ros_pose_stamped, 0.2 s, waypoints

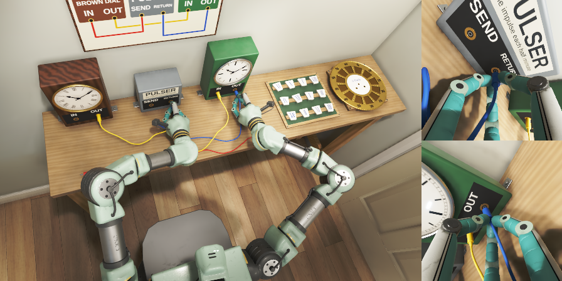R 629 -341 45, 94 0 -35, -35 1 -94, 2, tips 0 -13 145, 6 5 146, -5 4 146. L 642 -70 49, 94 -7 -35, 35 -2 94, 6, tips 0 20 146, 6 -4 145, -6 -3 145. Base. Camera 87 99 995, 37 -26 -89, -30 -94 14
right_pose: {position: {x: 0.6293, y: -0.3410, z: 0.0447}, orientation: {x: -0.578, y: 0.583, z: -0.404, w: 0.405}}
right_gripper: {position: 0.0017}
right_thumb: {thumb_x: 0.0000, thumb_y: -0.0126, thumb_z: 0.1451}
right_index: {index_x: 0.0059, index_y: 0.0047, index_z: 0.1462}
right_middle: {middle_x: -0.0051, middle_y: 0.0038, middle_z: 0.1458}
left_pose: {position: {x: 0.6421, y: -0.0697, z: 0.0491}, orientation: {x: 0.599, y: 0.561, z: 0.388, w: 0.419}}
left_gripper: {position: 0.0064}
left_thumb: {thumb_x: 0.0000, thumb_y: 0.0199, thumb_z: 0.1457}
left_index: {index_x: 0.0061, index_y: -0.0036, index_z: 0.1454}
left_middle: {middle_x: -0.0058, middle_y: -0.0028, middle_z: 0.1454}
base: {forward: 0.0000, left: 0.0000, turn_left: 0.000}

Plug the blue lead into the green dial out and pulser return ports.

right_pose: {position: {x: 0.6303, y: -0.3411, z: 0.0427}, orientation: {x: -0.579, y: 0.585, z: -0.401, w: 0.403}}
right_gripper: {position: 0.0000}
right_thumb: {thumb_x: 0.0000, thumb_y: -0.0071, thumb_z: 0.1431}
right_index: {index_x: -0.0038, index_y: -0.0018, index_z: 0.1398}
right_middle: {middle_x: 0.0038, middle_y: -0.0025, middle_z: 0.1395}
left_pose: {position: {x: 0.6448, y: -0.0698, z: 0.0471}, orientation: {x: 0.599, y: 0.561, z: 0.388, w: 0.419}}
left_gripper: {position: 0.0000}
left_thumb: {thumb_x: 0.0000, thumb_y: 0.0129, thumb_z: 0.1426}
left_index: {index_x: -0.0022, index_y: 0.0009, index_z: 0.1400}
left_middle: {middle_x: 0.0023, middle_y: 0.0015, middle_z: 0.1402}
base: {forward: 0.0001, left: 0.0000, turn_left: 0.000}
